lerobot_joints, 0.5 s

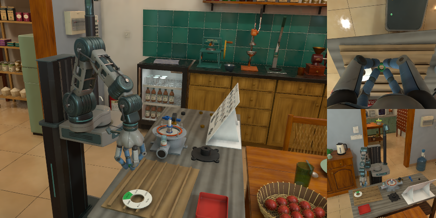R joints 84 -66 13 124 1 43 -65, 377 -270 97, 1 -1 -100, 70 72 -1, 20, tips 0 -19 157, 19 0 156, 0 20 156, -19 0 156. Torso joints 582. Base. Camera 815 -1187 705, -30 89 -34, 94 33 3
{"j1.pos": 84.4, "j2.pos": -65.9, "j3.pos": 12.7, "j4.pos": 123.7, "j5.pos": 0.8, "j6.pos": 43.0, "j7.pos": -64.9, "grip.pos": 12, "thumb_x.pos": 0.0, "thumb_y.pos": -19.1, "thumb_z.pos": 156.6, "index_x.pos": 19.2, "index_y.pos": 0.0, "index_z.pos": 156.1, "middle_x.pos": 0.0, "middle_y.pos": 19.7, "middle_z.pos": 156.1, "ring_x.pos": -19.1, "ring_y.pos": 0.0, "ring_z.pos": 156.2, "t1.pos": 581.6, "forward.pos": 0.0, "left.pos": 0.0, "turn_left.pos": 0.0}

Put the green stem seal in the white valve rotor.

{"j1.pos": 73.4, "j2.pos": -75.7, "j3.pos": 1.7, "j4.pos": 130.5, "j5.pos": 0.1, "j6.pos": 47.6, "j7.pos": -42.7, "grip.pos": 3, "thumb_x.pos": 0.0, "thumb_y.pos": -17.3, "thumb_z.pos": 155.7, "index_x.pos": 15.9, "index_y.pos": 0.0, "index_z.pos": 154.5, "middle_x.pos": 0.0, "middle_y.pos": 16.2, "middle_z.pos": 154.5, "ring_x.pos": -15.8, "ring_y.pos": 0.0, "ring_z.pos": 154.6, "t1.pos": 581.6, "forward.pos": 0.0, "left.pos": 0.0, "turn_left.pos": 0.0}
